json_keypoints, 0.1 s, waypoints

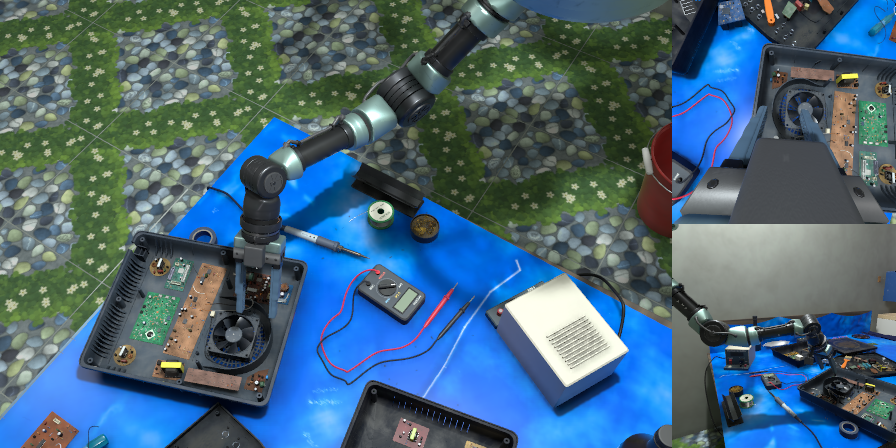R 595 302 746, 22 52 -82, 92 -39 0, 47. Camera 529 906 1916, -7 -53 -84, -98 20 -4
{"arm": {"points": [567.7, 238.8, 844.7, 563.6, 315.0, 746.1, 625.5, 288.6, 746.2]}}

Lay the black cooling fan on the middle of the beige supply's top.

{"arm": {"points": [571.3, 240.3, 830.3, 583.0, 310.3, 732.0, 614.4, 296.7, 732.0]}}
